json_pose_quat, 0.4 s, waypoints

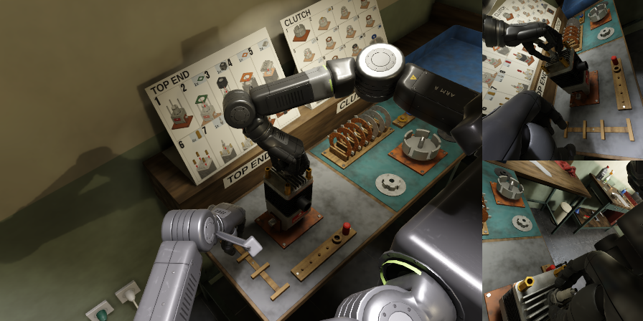R 424 4 1085, 0 0 -100, -78 -63 0, 27, tips 15 26 124, 24 68 126, 6 68 125, -10 41 66, -21 39 60. L 339 237 1092, 0 0 -100, -50 87 0, 13, tips 15 -27 124, 15 -67 125, 7 -44 74, -10 -40 66, -22 -39 59. Base. Camera -42 435 1787, 58 -37 -72, -62 -78 -10
{"right": {"position": [0.424, 0.004, 1.085], "rotation": [0.001, -0.902, 0.431, 0.002], "gripper": 0.027, "thumb": [0.015, 0.026, 0.124], "index": [0.024, 0.068, 0.126], "middle": [0.006, 0.068, 0.125], "ring": [-0.010, 0.041, 0.066], "little": [-0.021, 0.039, 0.060]}, "left": {"position": [0.339, 0.237, 1.092], "rotation": [0.000, -0.258, 0.966, 0.000], "gripper": 0.013, "thumb": [0.015, -0.027, 0.124], "index": [0.015, -0.067, 0.125], "middle": [0.007, -0.044, 0.074], "ring": [-0.010, -0.040, 0.066], "little": [-0.022, -0.039, 0.059]}, "base": [0.000, 0.000, 0.000]}

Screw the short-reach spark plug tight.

{"right": {"position": [0.425, 0.004, 1.085], "rotation": [-0.001, -0.949, 0.315, 0.000], "index": [0.023, 0.067, 0.126]}, "left": {"position": [0.338, 0.238, 1.092], "rotation": [0.001, -0.259, 0.966, -0.001], "thumb": [0.015, -0.028, 0.124], "index": [0.015, -0.066, 0.125], "middle": [0.006, -0.044, 0.074], "little": [-0.021, -0.040, 0.058]}}
